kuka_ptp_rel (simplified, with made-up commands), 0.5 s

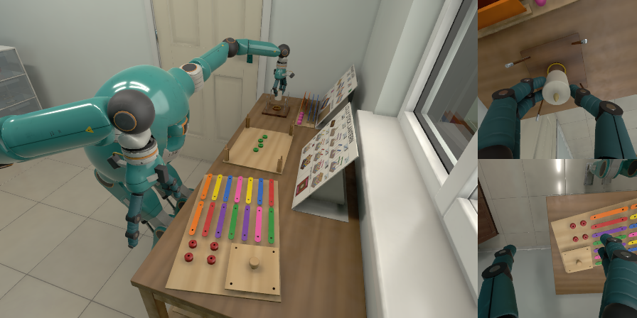R joints 116 122 -67 111 113 -104 -70, 365 -471 251, 0 0 -100, 0 100 0, 126, tips 0 -75 146, 12 74 147, -12 74 147. L joints 116 109 -102 60 -69 83 -136, 416 701 121, 0 0 -100, -33 -94 0, 32, tips 0 25 145, 12 -25 146, -12 -24 146. Torso joints 344. Base. Camera 648 -786 666, -25 78 -57, 95 32 3

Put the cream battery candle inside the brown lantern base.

L: PTP_REL {A1 -6.74, A2 -1.98, A3 -3.37, A4 0.87, A5 5.71, A6 -8.90, A7 -1.09}
L: GRIP(17.2)
